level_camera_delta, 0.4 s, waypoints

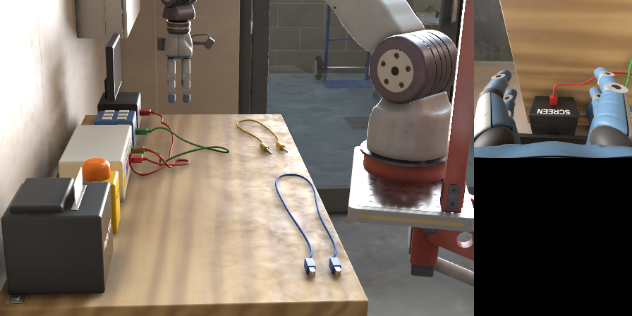R -145 440 1818, -2 100 3, 10 3 -99, 126, tips 18 -74 146, 18 74 147, -18 73 147, -18 -74 147. Base. Camera 536, 0 32 95, 100 -1 0

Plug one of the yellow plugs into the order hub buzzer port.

Rt500500500i500500500m500500500r500500500 B461490520
